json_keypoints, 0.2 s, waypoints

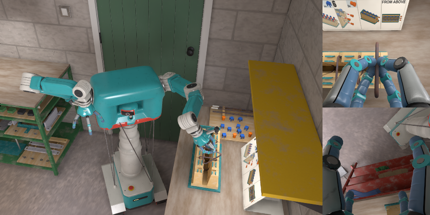R 322 -269 289, 0 0 -100, 0 100 0, 126, tips 0 -73 123, 72 0 123, 0 72 123, -72 0 123. L 661 266 257, 28 54 -80, 90 14 41, 4, tips 0 11 123, 9 0 124, 0 -6 122, -7 0 122. Base. Camera 1494 -293 1287, -74 26 -62, 33 95 1
{"right": {"points": [322.3, -269.1, 409.1, 322.1, -342.2, 289.1, 322.1, -196.1, 289.1], "thumb": [0.0, -72.6, 123.2], "index": [72.4, 0.0, 123.3], "middle": [0.0, 72.4, 123.3], "ring": [-72.4, 0.0, 123.3]}, "left": {"points": [627.2, 201.6, 352.8, 671.6, 267.6, 262.3, 650.3, 264.2, 252.4], "thumb": [0.0, 11.2, 122.9], "index": [9.1, 0.0, 123.7], "middle": [0.0, -6.0, 122.4], "ring": [-7.4, 0.0, 122.3]}, "base": [0.0, 0.0, 0.000]}

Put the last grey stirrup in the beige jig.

{"right": {"points": [322.6, -269.0, 409.0, 322.5, -342.0, 289.0, 322.5, -195.9, 289.0]}, "left": {"points": [627.9, 189.9, 328.9, 671.5, 253.3, 236.3, 653.6, 250.2, 227.9], "thumb": [0.0, 5.7, 120.8], "index": [1.2, 2.0, 120.2], "middle": [0.0, -1.4, 119.8], "ring": [-4.2, 2.0, 121.1]}, "base": [0.6, 0.0, 0.000]}
